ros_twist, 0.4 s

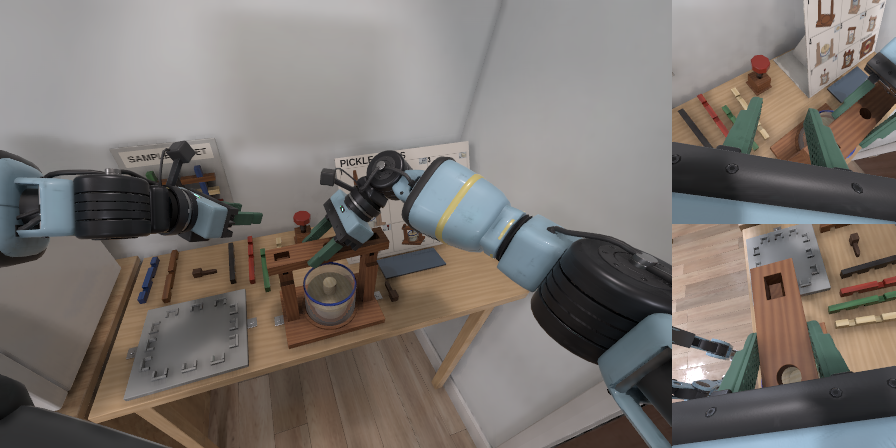R 514 147 212, -35 64 -69, 88 48 0, 47. L 513 273 285, 78 -27 -57, -33 -94 0, 44. Base. Camera 159 19 593, 75 17 -64, 22 -98 0

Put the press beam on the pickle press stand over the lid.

right_twist: {linear: {x: 0.002, y: 0.000, z: -0.073}, angular: {x: 0.00, y: 0.00, z: 0.00}}
right_gripper: {position: 0.036}
left_twist: {linear: {x: 0.000, y: 0.000, z: 0.000}, angular: {x: 0.00, y: 0.00, z: 0.00}}
left_gripper: {position: 0.044}
cmd_vel: {linear: {x: 0.000, y: 0.000}, angular: {z: 0.000}}
